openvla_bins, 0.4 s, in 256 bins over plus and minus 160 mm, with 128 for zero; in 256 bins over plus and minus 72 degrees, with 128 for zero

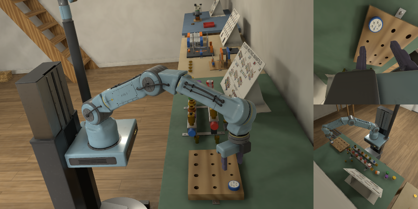R 282 193 1017, 11 88 46, -90 28 -33, 52. Base. Camera 1591, -11 -89 -44

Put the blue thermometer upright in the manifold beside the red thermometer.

130 154 128 128 130 129 185 128 128 128
